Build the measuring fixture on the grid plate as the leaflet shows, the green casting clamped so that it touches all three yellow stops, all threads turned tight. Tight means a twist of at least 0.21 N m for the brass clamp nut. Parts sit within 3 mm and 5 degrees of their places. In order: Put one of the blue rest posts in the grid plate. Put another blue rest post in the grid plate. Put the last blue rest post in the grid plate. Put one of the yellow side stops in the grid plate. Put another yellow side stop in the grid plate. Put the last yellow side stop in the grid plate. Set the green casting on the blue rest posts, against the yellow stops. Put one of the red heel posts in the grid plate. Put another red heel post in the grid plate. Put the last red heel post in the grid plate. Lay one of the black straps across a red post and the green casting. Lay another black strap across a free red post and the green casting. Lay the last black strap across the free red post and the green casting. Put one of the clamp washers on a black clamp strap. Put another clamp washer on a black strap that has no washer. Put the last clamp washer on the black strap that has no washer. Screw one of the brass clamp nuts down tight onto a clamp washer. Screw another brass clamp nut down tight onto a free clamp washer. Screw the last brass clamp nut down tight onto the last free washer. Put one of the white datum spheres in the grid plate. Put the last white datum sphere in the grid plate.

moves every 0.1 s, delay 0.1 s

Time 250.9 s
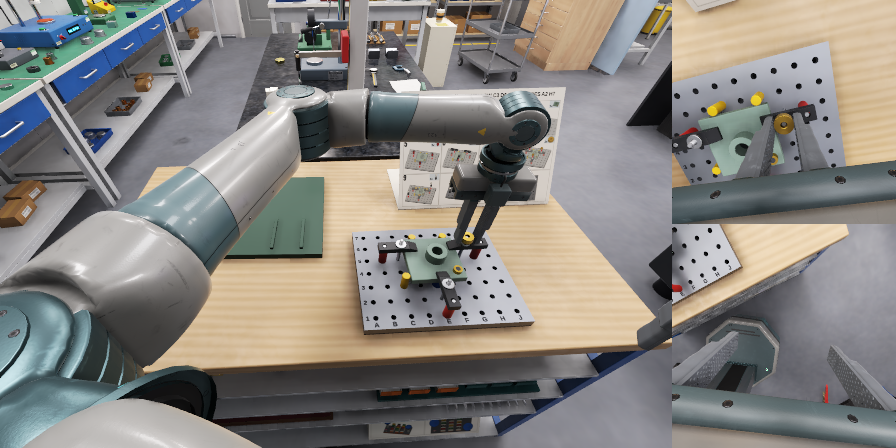C545 R608589281500600500586500449128e660535216 L570622361500600500600500494027e485557365 E531545

L498499500501530500500
L498499500500533500500
L498499500500535500500
L498499499500533500500
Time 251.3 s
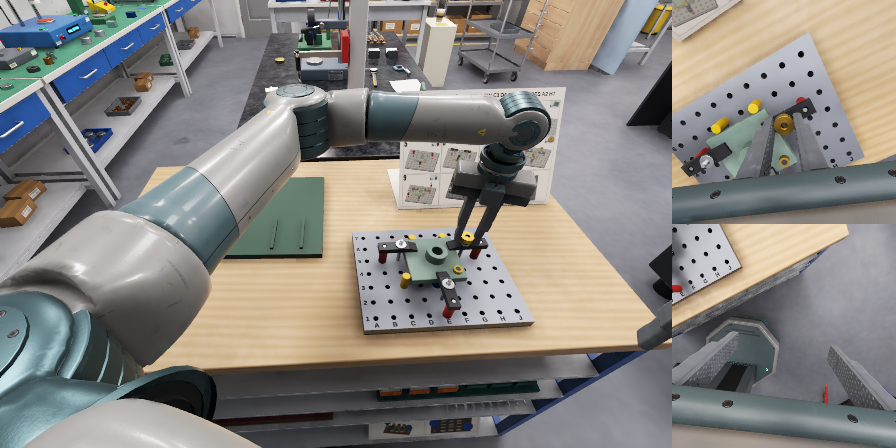C545 R608589281500600500586500449128e660535216 L570622361500600500592500462026e485557365 E531545

L498499499500525500500
hold
hold
hold
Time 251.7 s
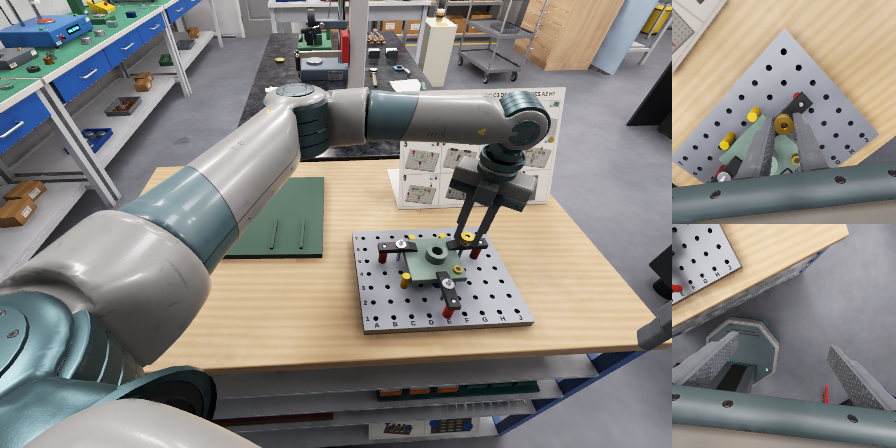C545 R608589281500600500586500449128e660535216 L570622361500600500583500444026e485557365 E531545

hold
hold
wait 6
L498499500500501500516
hold
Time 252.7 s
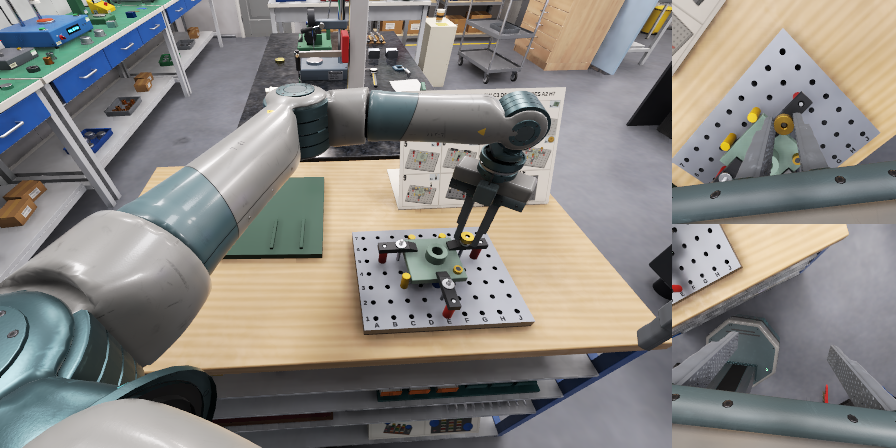C545 R608589281500600500586500449128e660535216 L570622361500600500582500443028e485557365 E531545

hold
hold
L499495499
L499485499
L494472500500497500500
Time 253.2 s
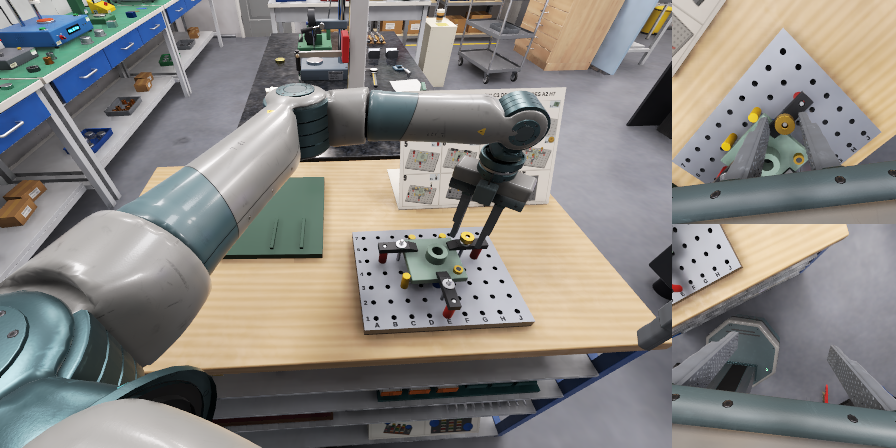C545 R608589281500600500586500449128e660535216 L570621361500600500582500443042e485556365 E531545

L485458501500491500500
L471452503500484500500
L456455505500479500500
L444464507500476500500
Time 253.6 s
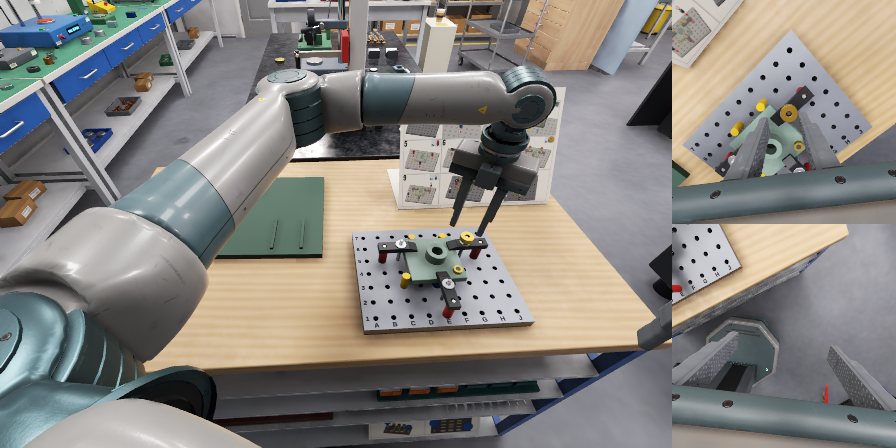C545 R608589281500600500586500449128e660535216 L565609361500600500588500452042e478549367 E531545

L436473508500475500500
L432481509499474500500
L429487509499474501500
L429491509499473501500
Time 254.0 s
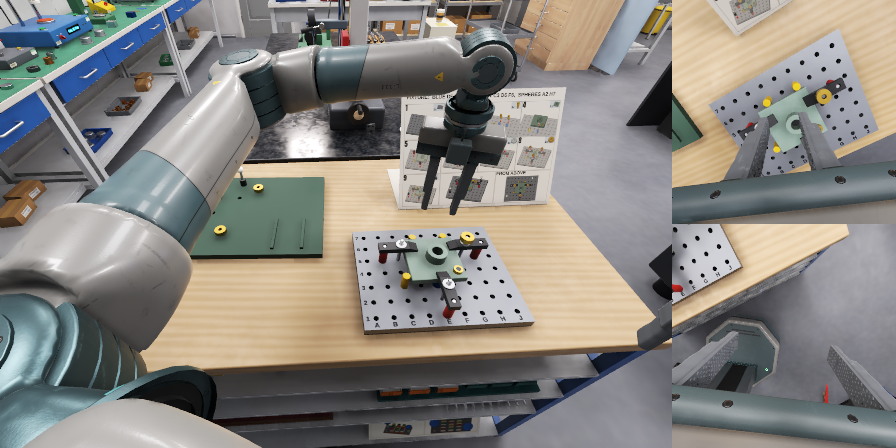C545 R608589281500600500586500449128e660536216 L546601364501600501597499477042e459546370 E531545

L428494509499473501500e432496499
L428496509499473500500
L428498509500474500500
L428499508500474501500
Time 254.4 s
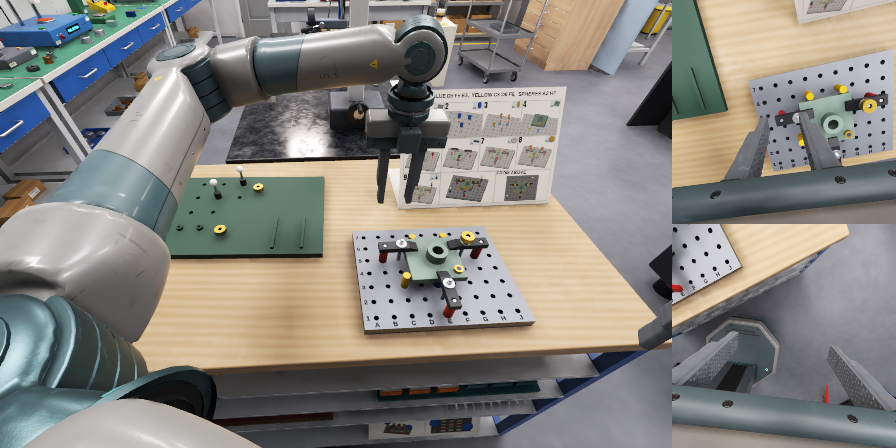C545 R608588281500600500586500449128e660535216 L524598367501600500600499507042e436544369 E531545

L429499508500474501500
L429499509499473501500
L429499509499473500500
L429499508499474500500e436502475
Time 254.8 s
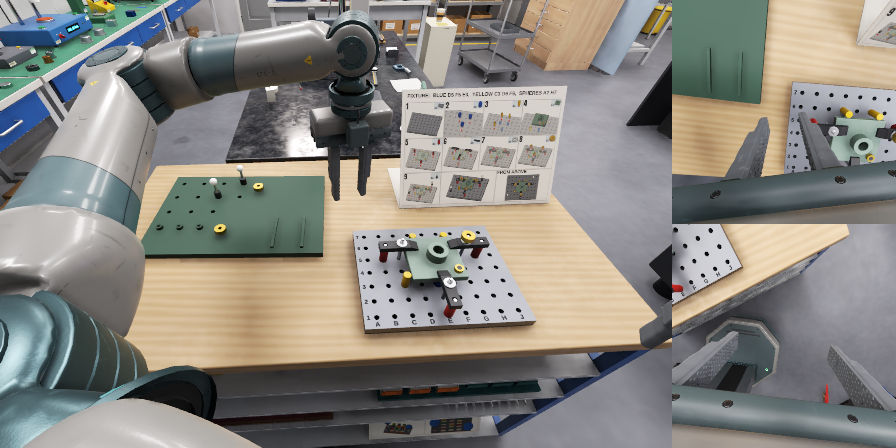C545 R608588281500600500586500449128e660535216 L501598370500600500594499535042e415545364 E531545

L429500508500474500500e439502472
L429500508500474501500e440501469
L429500508500474501500
L429499508500474501500
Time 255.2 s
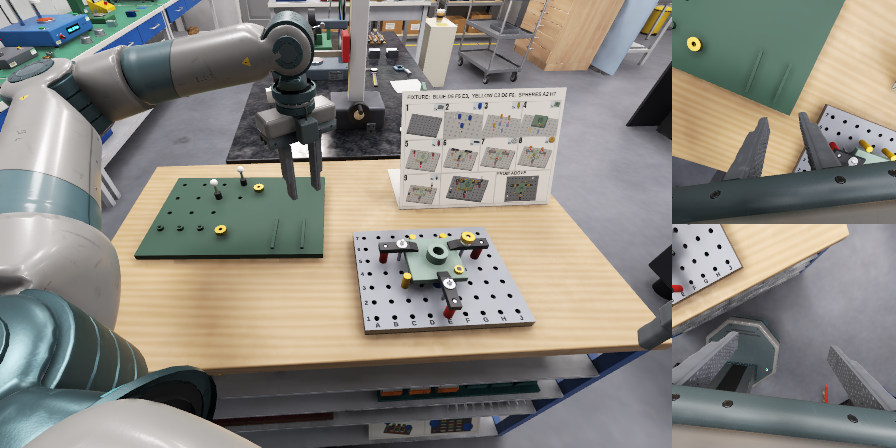C545 R608589281500600500586500449128e660535216 L479599373501600500579499561042e395547354 E531545

L430499508500473500500
L430500508500473500500
L430504508500473501500
L432511508500474501500
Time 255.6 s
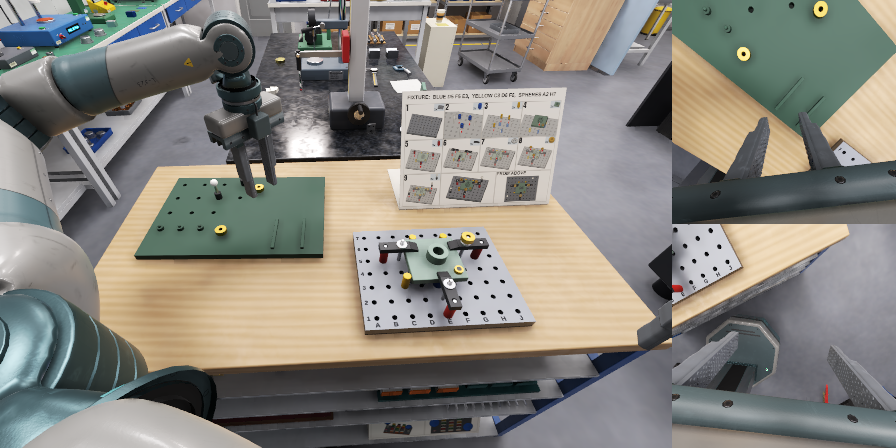C545 R608589281500600500586500449128e660536216 L457599376501600500558499581042e378548341 E531545

L437523508500474501500
L444535507500474501500
L455548505500474500500
L466555503500474500500
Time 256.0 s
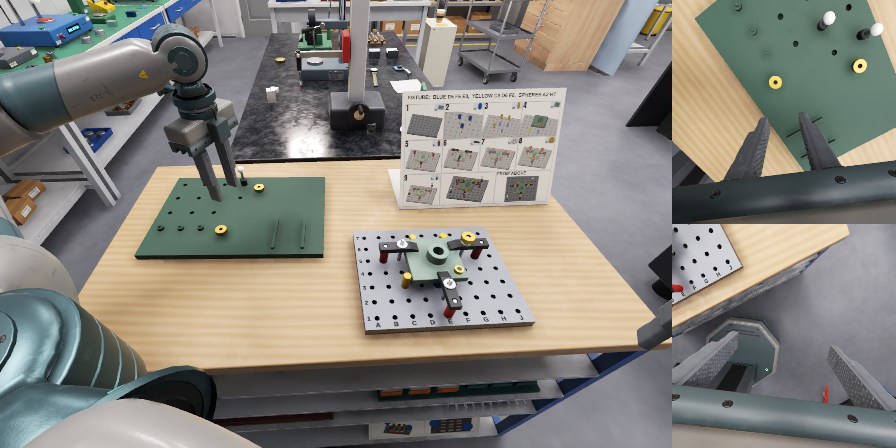C545 R609589282500600500586500449128e661536216 L437607379500600500533500595042e368551329 E531545

L478558501501474500500
L486555500501475501500
L492544500501479501500
L496531499500484500500
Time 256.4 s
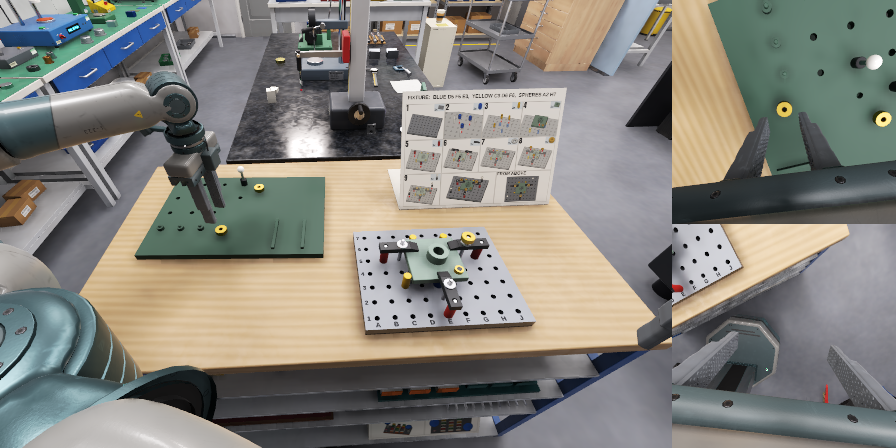C545 R609589282500600500586500449128e661536216 L430625380500600500505500600042e365553325 E531545

L499517499
hold
L500502499501498500500
hold
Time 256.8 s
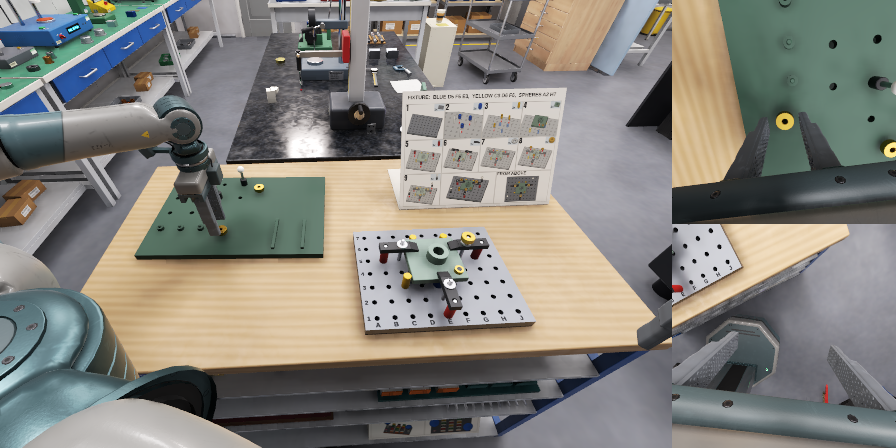C545 R609589282500600500586500449128e661536216 L429632380500600499494501600042e365553325 E531545

hold
hold
L502500499
L504502499
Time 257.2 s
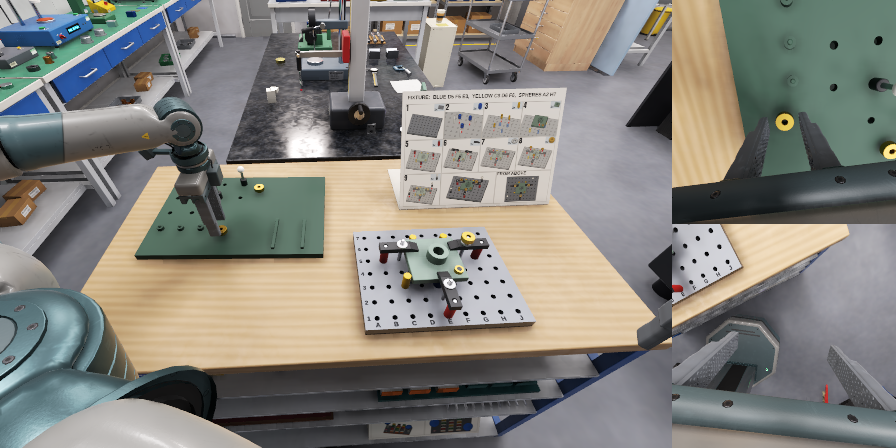C545 R609589282500600500586500449128e661536216 L429632380500600500493500600042e365553325 E531545

L504507499
L503511499
L501511499
L500508499
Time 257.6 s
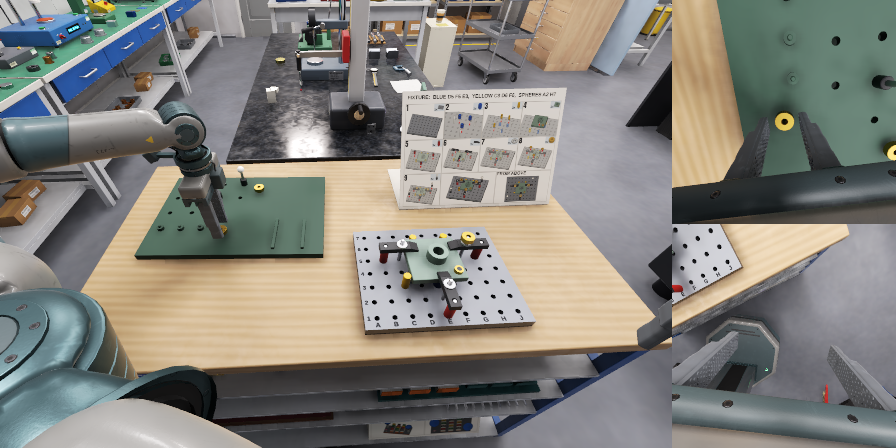C545 R609589282500600500586500449128e661536216 L430635380500600500493500600042e366554326 E531545

L500504499
L500502499
hold
hold
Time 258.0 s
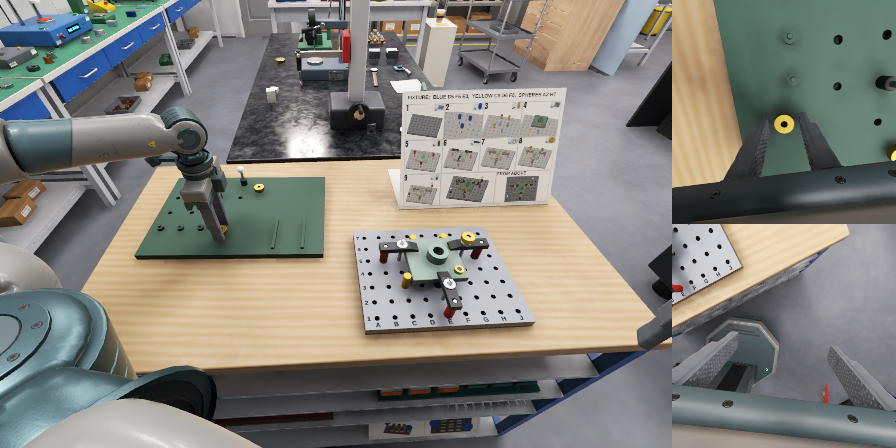C545 R609589282500600500586500449128e661536216 L430636380500600500493500600042e366554327 E531545

hold
hold
hold
L501498498
L502498498
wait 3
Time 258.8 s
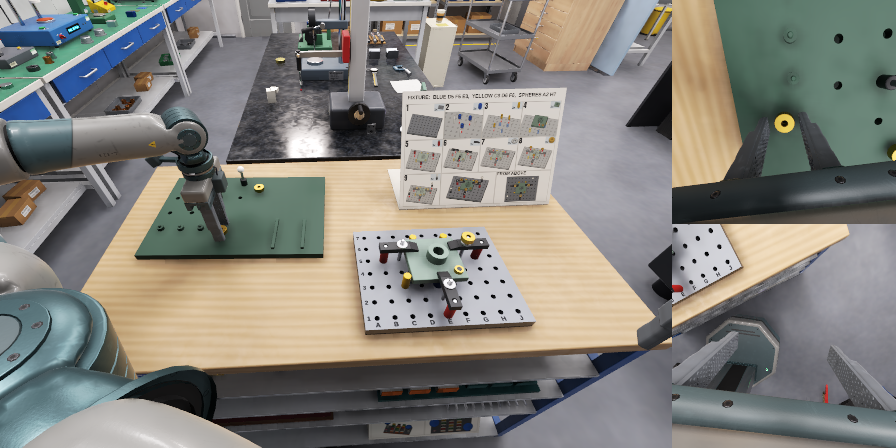C545 R609589282500600500586500449128e661536216 L431636380500600500493500600042e366554327 E531545

hold
L500499499500500500460
L500499499500500500460
L500499499500500500472
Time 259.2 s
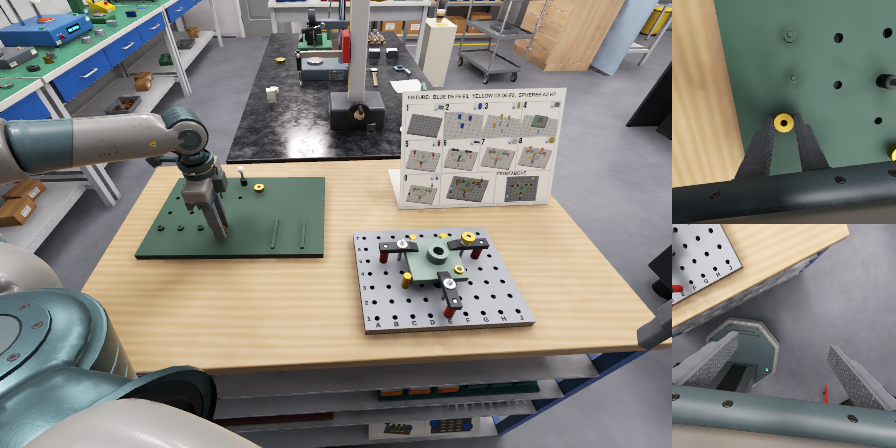C545 R609589282500600500586500449128e661536216 L431636380500600500493500600026e366554327 E531545

hold
L500495499
L500488498
L502478498500497500500
L505468497500493500500
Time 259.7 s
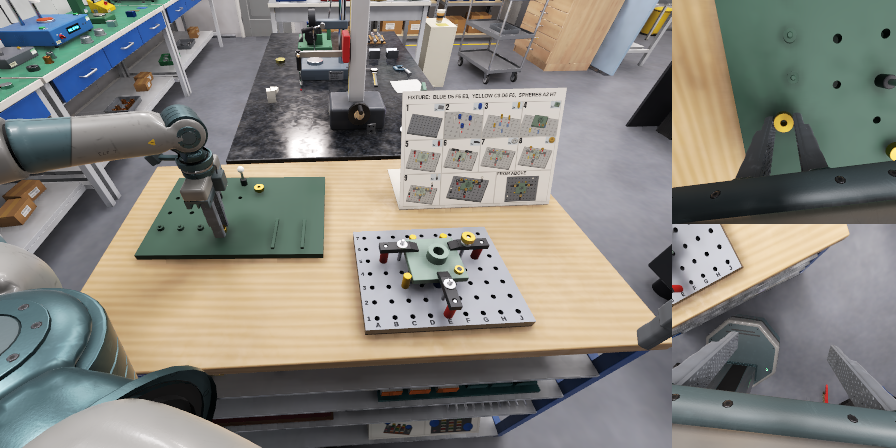C545 R609589282500600500586500449128e661536216 L431634380500600500493500600026e366553326 E531545

L512461497500487500500
L518460495500482500500
L526464494500478500500
L532469492500476500500
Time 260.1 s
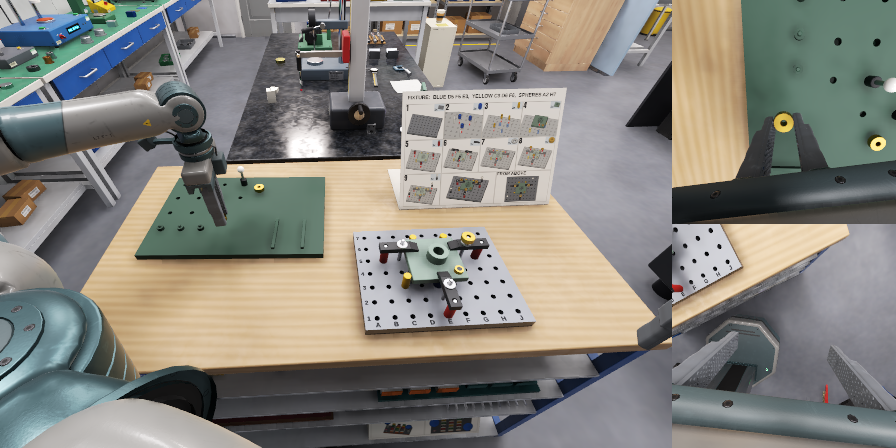C545 R609589282500600500586500449128e661536216 L436622379500600500476500597026e367553328 E531545

Re500501501 L537474491500475500500e520496524
L540478491500475500500e522496526
L542482490500474500500e525496527
L543485490500474500500e527497528
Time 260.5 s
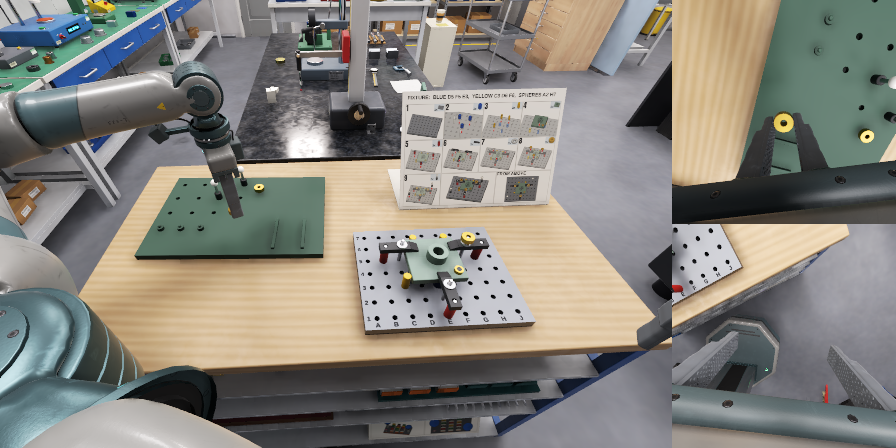C545 R609589282500600500586500449128e661536216 L448615376500600500450500586026e373552336 E531545

L543488490500474500500e530496528
L544490489500474500500
L544492489500474500500
L545494489500475499500
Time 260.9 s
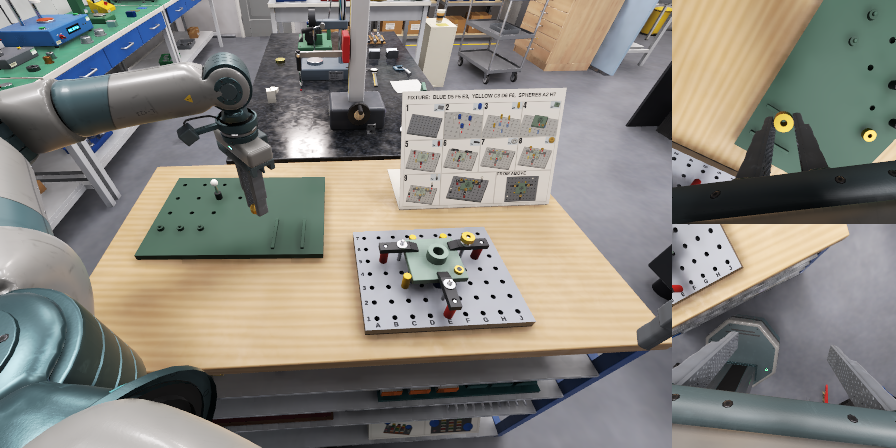C545 R609589282500600500586500449128e660536216 L462612374500600500427500569026e382551344 E531545

L545495490500475499500
L545496490500474499500
L545497489500474500500
L545498489500474500500
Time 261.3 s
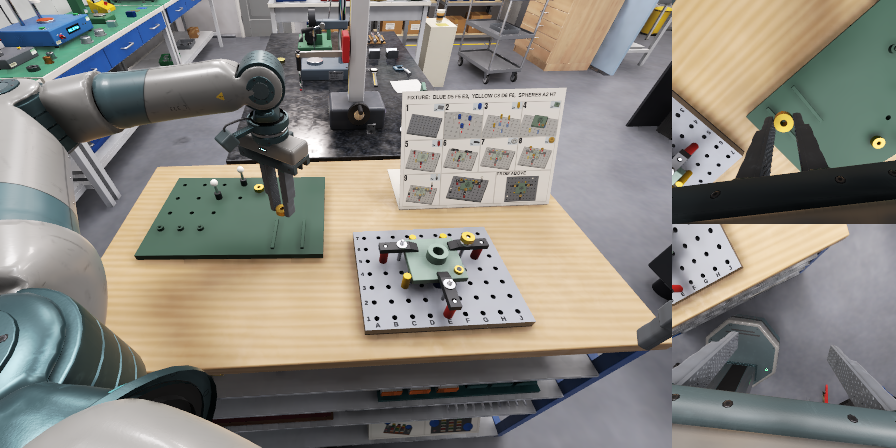C545 R608589281500600500586500449128e660536216 L476611371500600500411500545026e393550353 E531545

L545499489500474500500
L545499490500474500500e541496522
L545499490500474499500
L545499490500475499500
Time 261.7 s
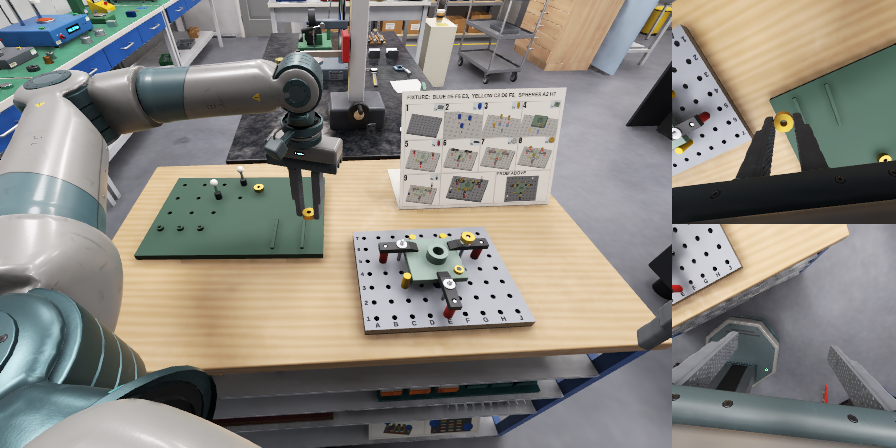C545 R608589281500600500586500449128e660536216 L490610368500600500402500518026e406549360 E531545

L545499489500475499500
L545500489500474500500
L545500489500474500500
L545501490500474500500
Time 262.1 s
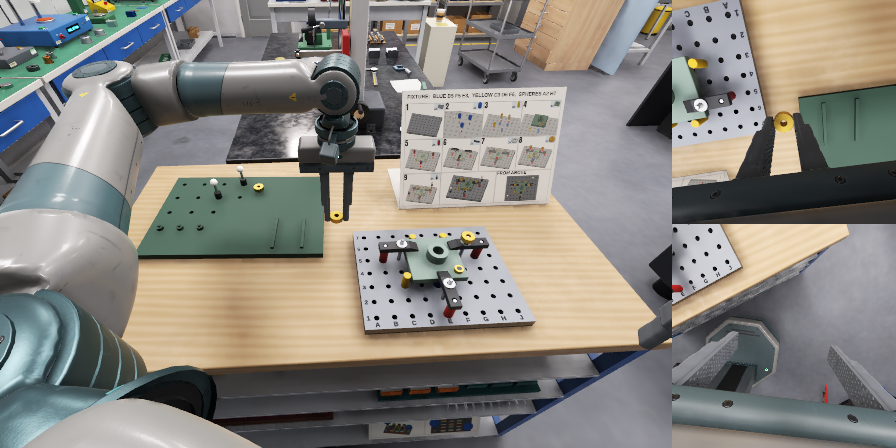C545 R608589281500600500586500449128e660535216 L505610365500600500400500490026e420549365 E531545

L545501490500474499500
L544502490500475499500
L544502490500475499500
L544503489501475500500
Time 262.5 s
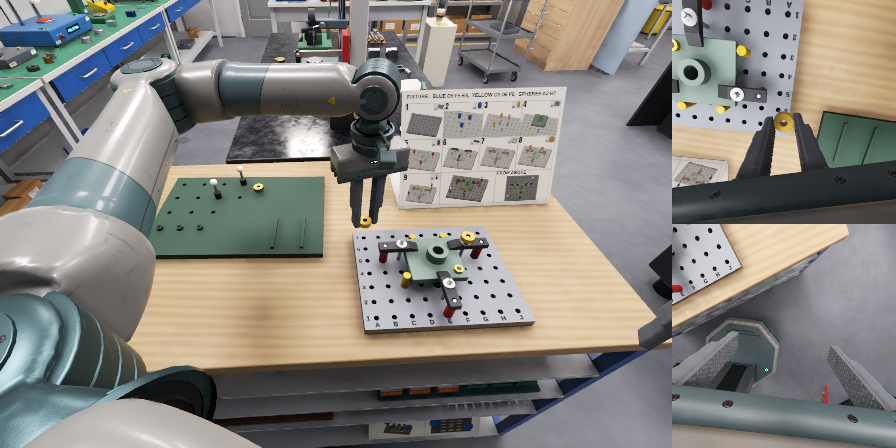C545 R608589281500600500586500449128e660535216 L519611362500600500407500463026e434549369 E531545

L543505490501474500500e547499505
L540507490500474500500
L533509492500476499500
L524510494500480499500
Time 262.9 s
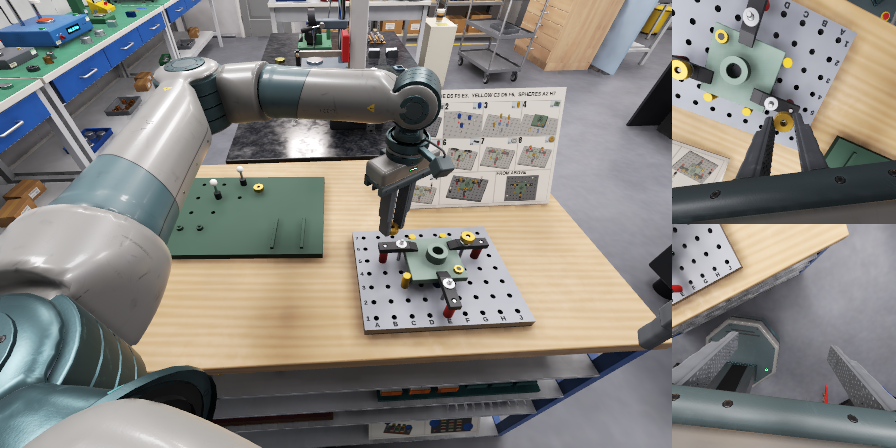C545 R608589281500600500586500449128e660536216 L532614359500600500421500438026e448549370 E531545

L514509496500486499500
hold
L502502499
hold
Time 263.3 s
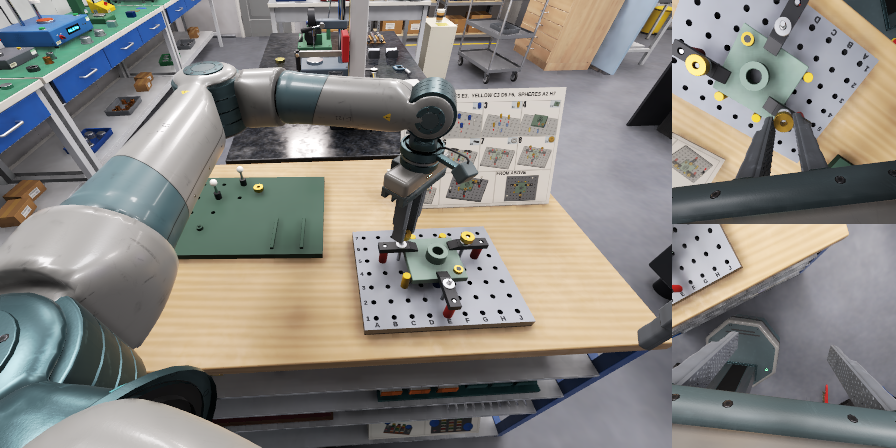C545 R608589281500600500586500449128e660536216 L536616359500600500429500429026e451551370 E531545

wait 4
L498499499
hold
hold
hold
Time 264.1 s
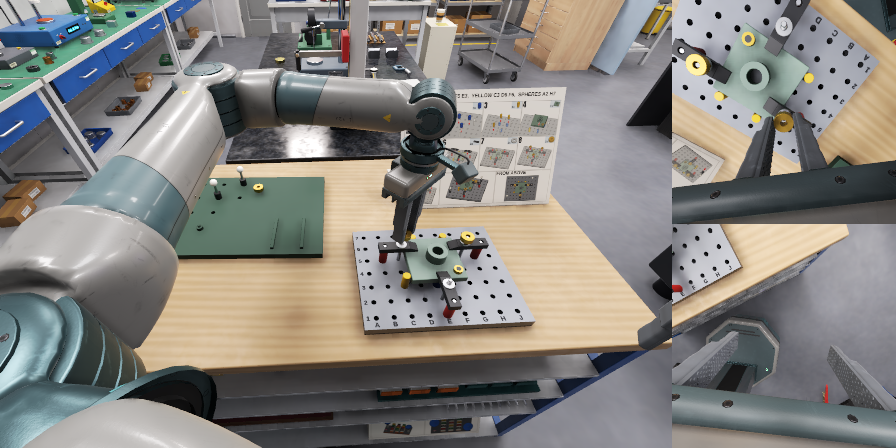C545 R608589281500600500586500449128e660536216 L536616359500600500430500429026e451551370 E531545

L499500500
L498501500
L497503501
L497504500
L498506500
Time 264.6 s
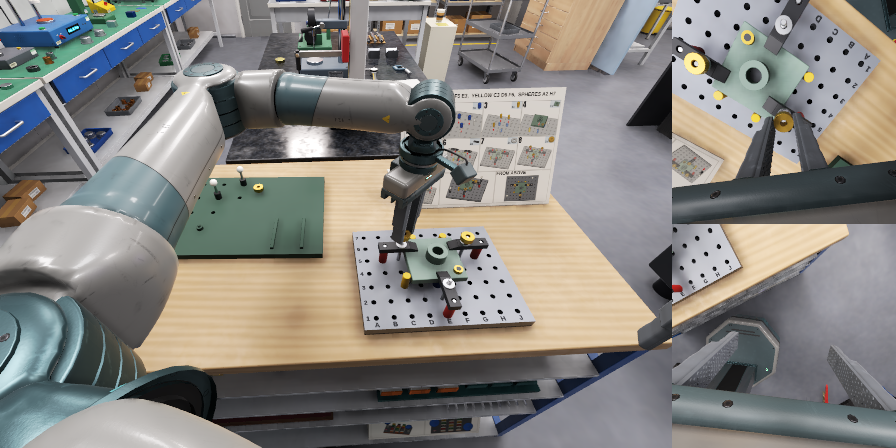C545 R608589281500600500586500449128e660536216 L535617359500600500430500429026e451551370 E531545

L499506499
L499507499
hold
hold
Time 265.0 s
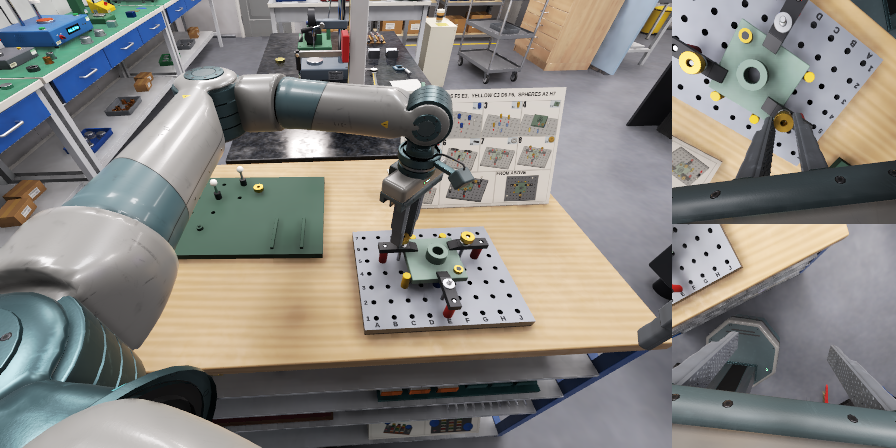C545 R608589281500600500586500449128e660536216 L535620359500600500430500429026e451553370 E531545

hold
L498501500500523500500
L498501500501546500500
L498501500501564500500
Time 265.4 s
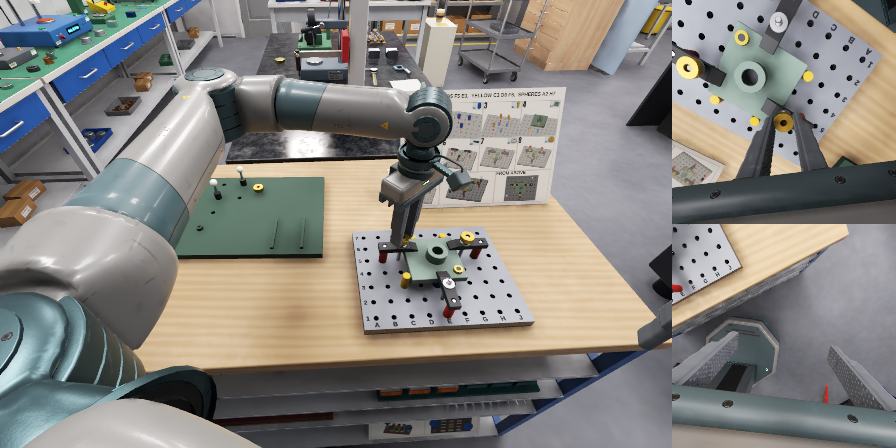C545 R608589281500600500586500449128e660536216 L535620359500600500418500443026e451553370 E531545

L498501499501572500500e502499500
L498501499501575500500
L497501499501576500500
L497501499500576500500
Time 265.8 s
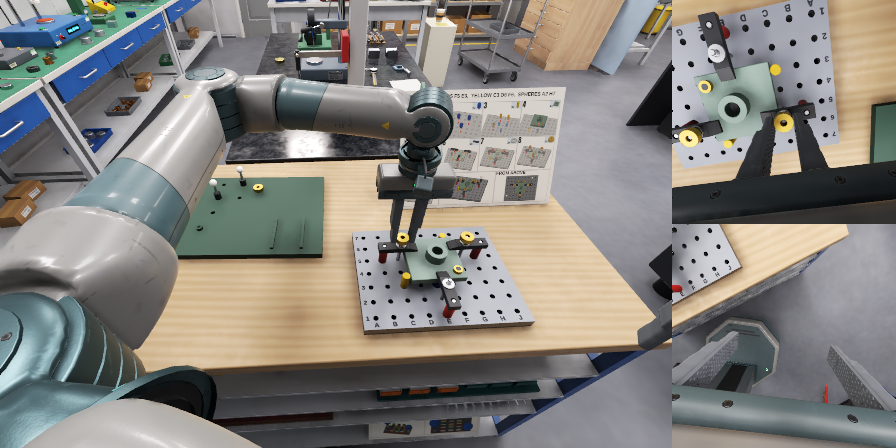C545 R608589281500600500586500449128e660536216 L536620359500600500402500519026e451552370 E531545

L496501499500576501500
L496501499500576501500
L495501499500577501500e502499500
L495501500500577501500e501498500
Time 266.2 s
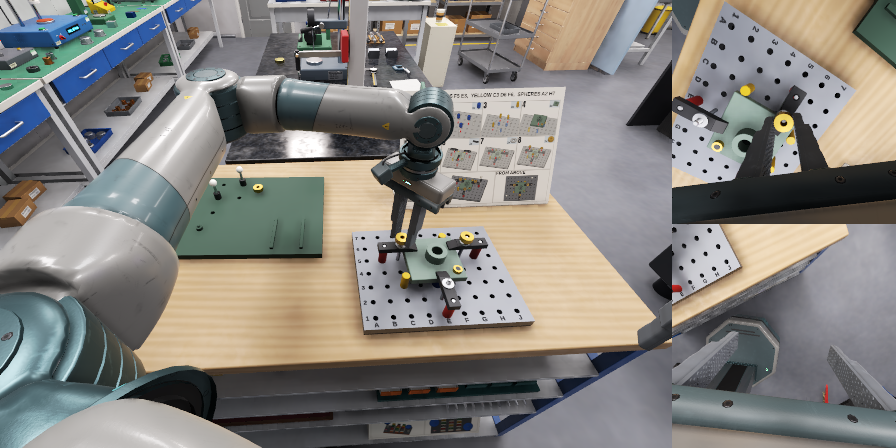C545 R608589281500600500586500449128e660536216 L536620359501600500448500585026e451553370 E531545

L495501500501577501500e501498500
L495501500501576501500
L494501501501576501500
L494501501501576501500
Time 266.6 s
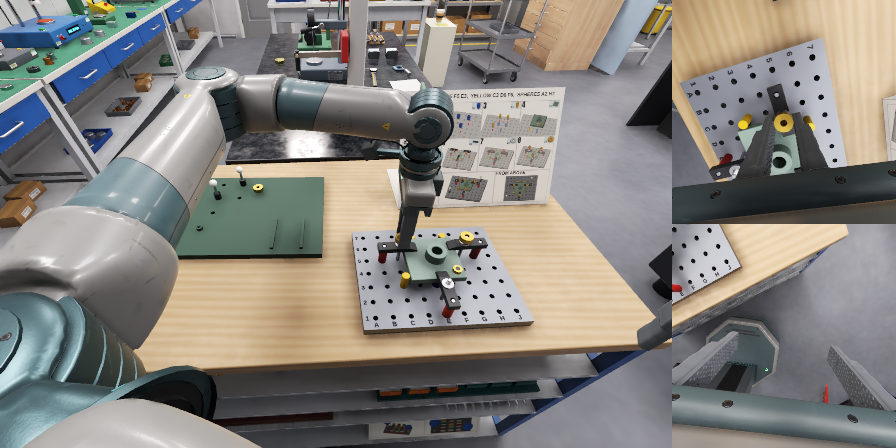C545 R608589281500600500586500449128e660536216 L536620359501600500528500596026e451552371 E531545

L494501502501576501500
L495501502501576501500
L495501503501576500500e501498500
L495501503501576500500
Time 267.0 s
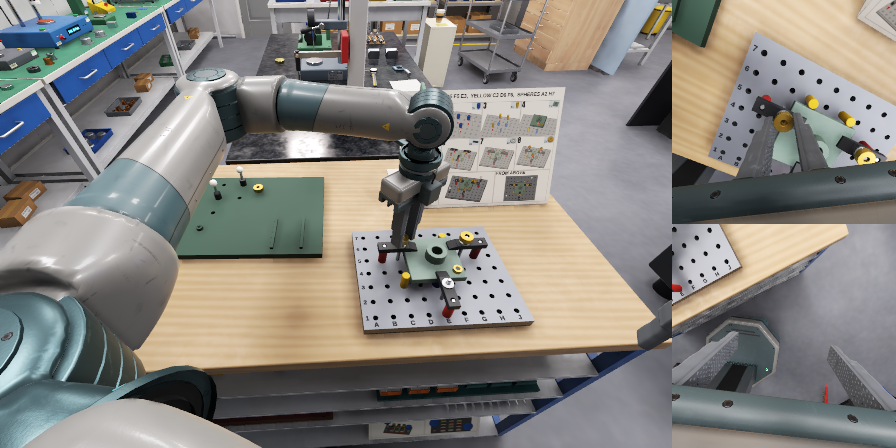C545 R608589282500600500586500449128e660536216 L536620358500600499590500544026e451553371 E531545

L496501503501576500500
L496501504501576500500
L496501504501576500500
L497501504501576500500
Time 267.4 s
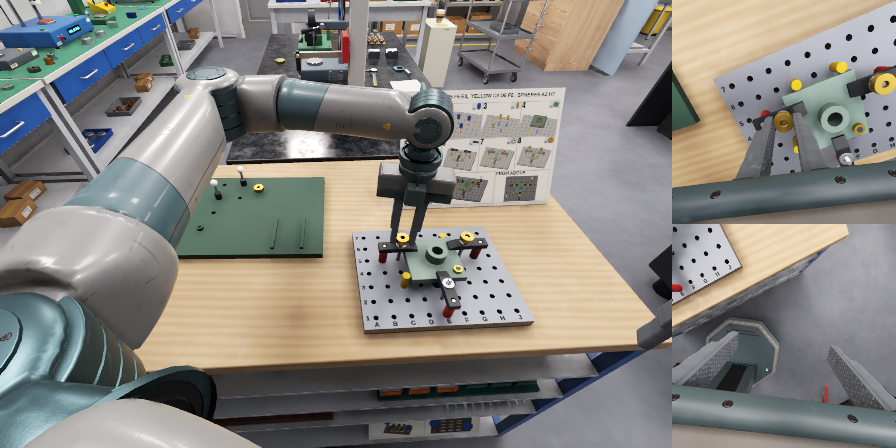C545 R608589282500600500586500449128e660536217 L535620358500600499593500463026e451553371 E531545

L497501504501576499500e500499500
L498501503501576499500e499498500
L498501503501573499500
L498501503501554499500
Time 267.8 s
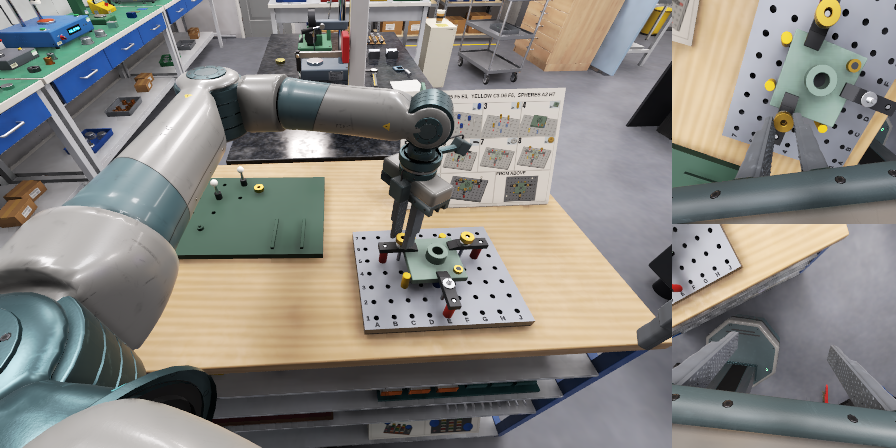C545 R608589282500600500586500449128e660536216 L535620359500600499536500407026e451552371 E531545

hold
hold
hold
hold
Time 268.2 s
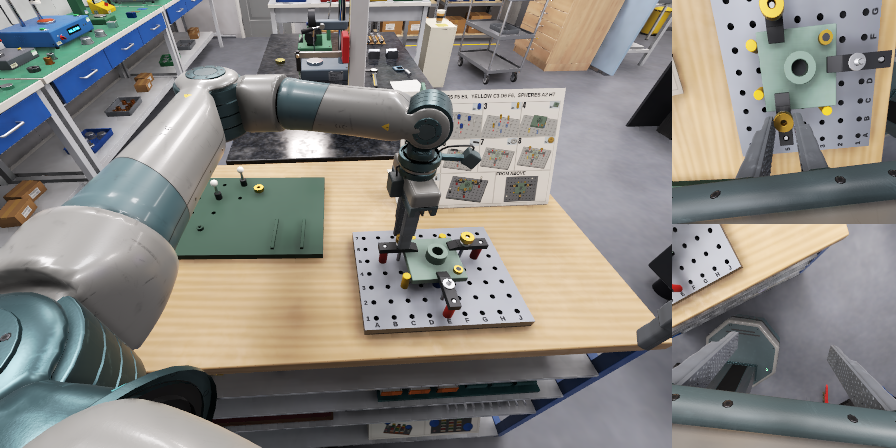C545 R608589282500600500586500449128e660536216 L535620359500600499510500401026e451552371 E531545

hold
L499499500500500500500
hold
hold
hold
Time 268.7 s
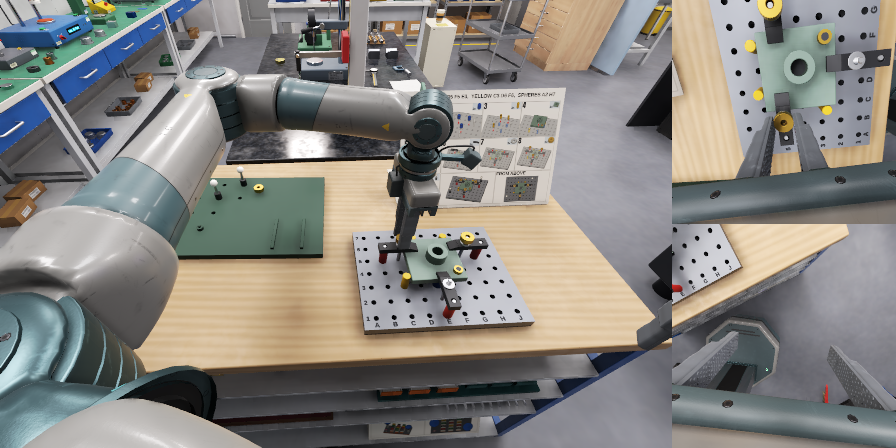C545 R608589281500600500586500449128e660536216 L535620358500600499510499400026e451552370 E531545

L499499499
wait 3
L499499499500500500510
hold
hold
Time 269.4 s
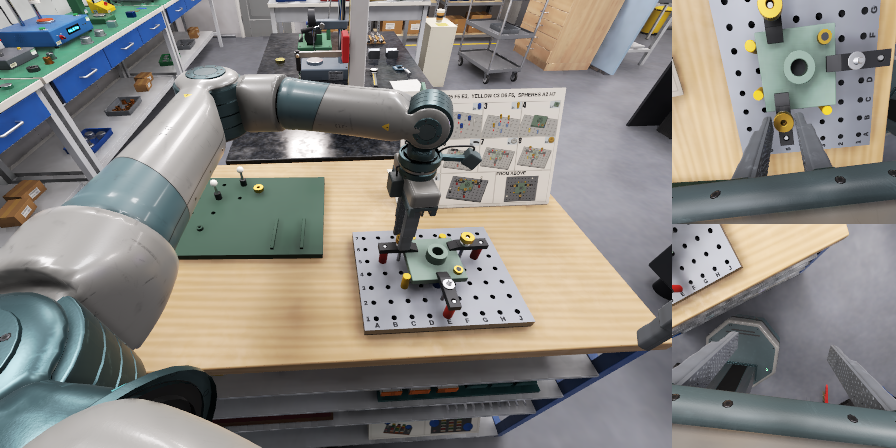C545 R608589281500600500586500449128e660536216 L535620358500600499510500400036e451552370 E531545

hold
hold
L499500500501486500500
L499501501501465500500
L499501501501445500500
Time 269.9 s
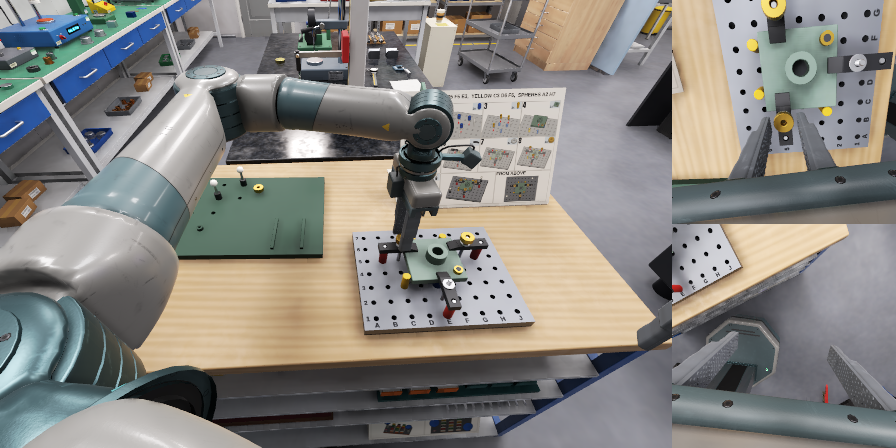C545 R608589281500600500586500449128e660536216 L535620358500600500523500403036e451552370 E531545

L499500501500434499500
L499500501500430499500
L499499500500428499500e500501500
L499499499500427500500
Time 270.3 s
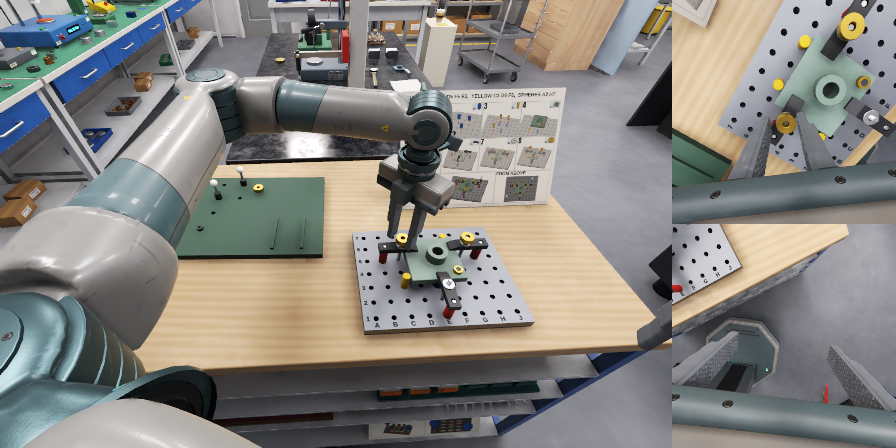C545 R608589281500600500586500449128e660536216 L535621359500600500582500443036e451553370 E531545

L500499499500427500500
L500499499500427500500
L500499499500427500500e502501500
L499499499500428500500
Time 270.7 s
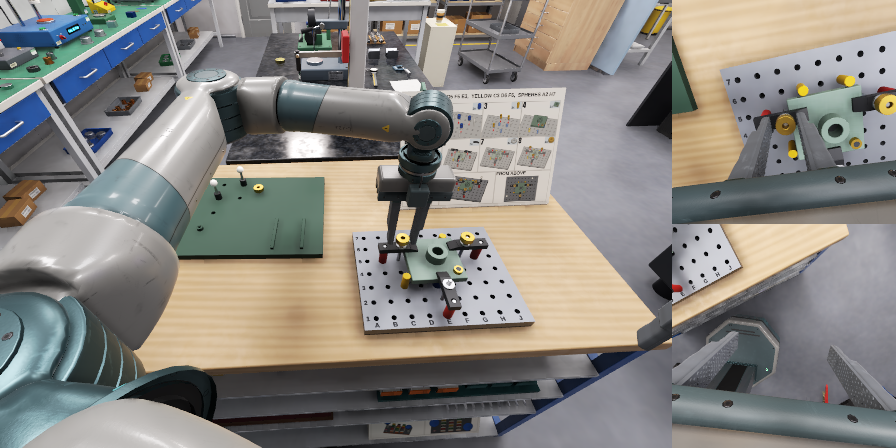C545 R608589281500600500586500449128e660536216 L535621359500600500598500520036e451553370 E531545

L499499499500428499500
L499500499500427499500e501500500
L499500499500427499500
L499499499500427500500
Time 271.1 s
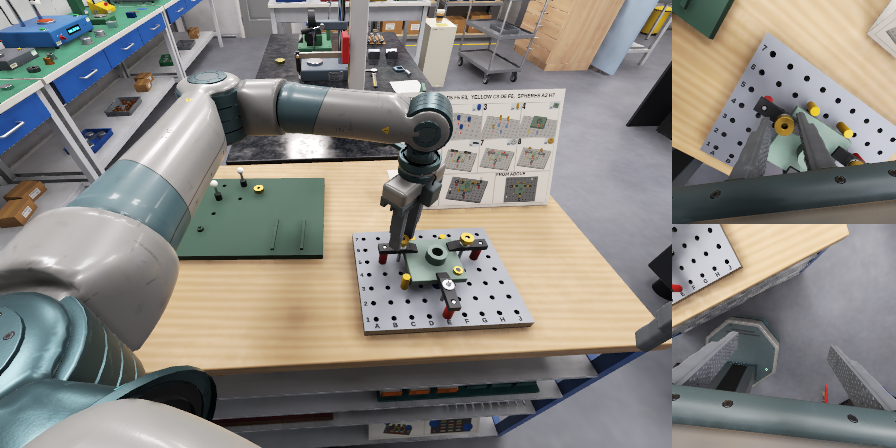C545 R608590281500600500586500449128e660536216 L535621359500600500554500584036e451553370 E531545

L499499499500427500500
L499499499500427500500
L499499499500427500500e502500500
L499499499500427500500
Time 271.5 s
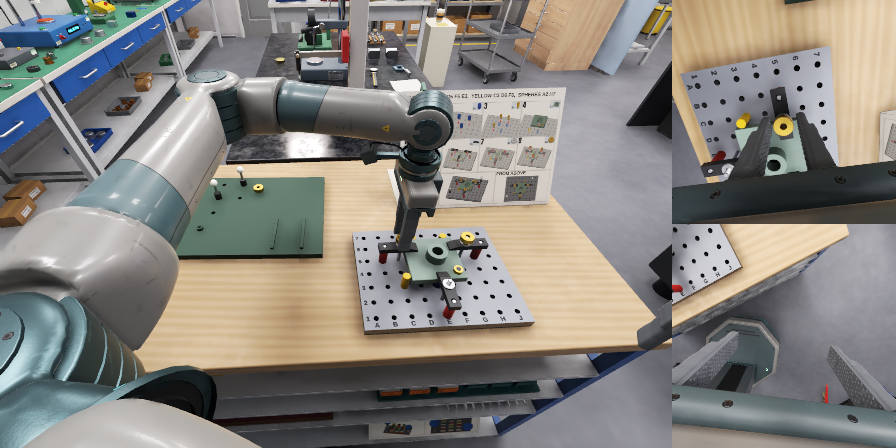C545 R608589281500600500586500449128e660536216 L535621359500600500477500597036e451553370 E531545

L499499500500427500500
L499499500500428500500
L499499500500428500500
L499500499501427500500e502501500
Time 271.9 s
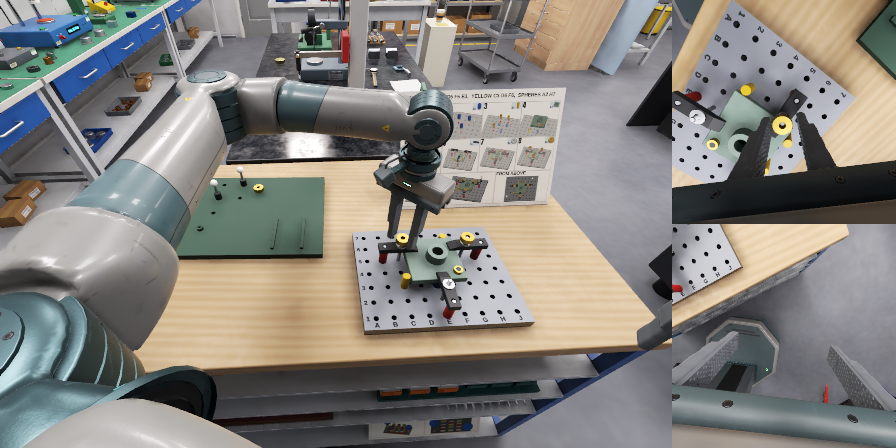C545 R608589281500600500586500449128e660536216 L535621359500600500414500551036e451554370 E531545

L499500499501427500500
L499499499500427500500
L500499499500427500500
L499499499500427500500e502501500
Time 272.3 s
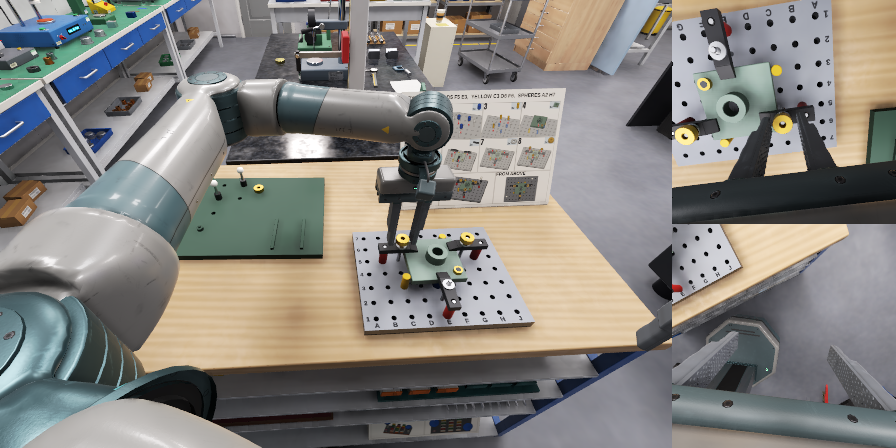C545 R608590281500600500586500449128e660536216 L535621359500600500404500474036e451554370 E531545

L499499499500428500500
L499499499500441500500
L499499499500463500500
L499499499500482500500
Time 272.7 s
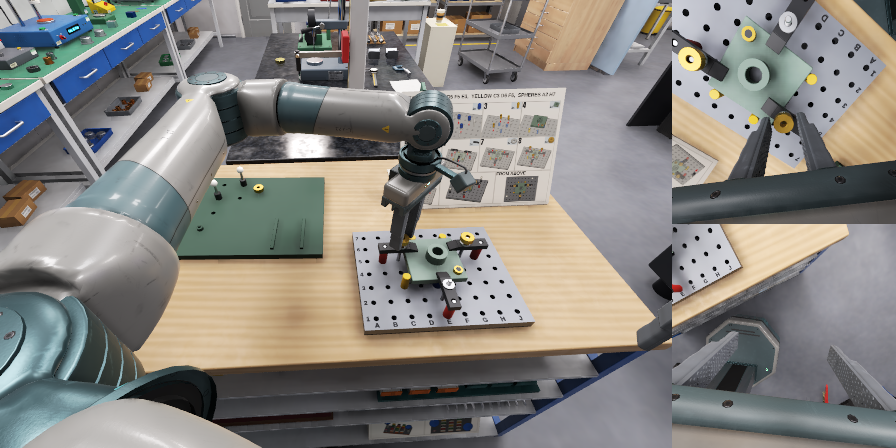C545 R608589281500600500586500449128e660536216 L535621359500600500441500419036e451554370 E531545

hold
hold
hold
L499500499500500500464
hold
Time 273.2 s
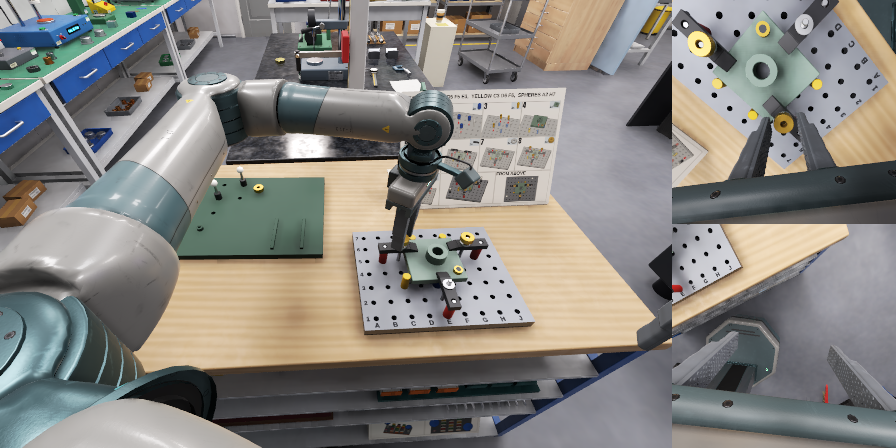C545 R608589281500600500586500449128e660536216 L535621359500600500446500416036e451554370 E531545

hold
hold
hold
L499499499500514500500
L499499499500536500500
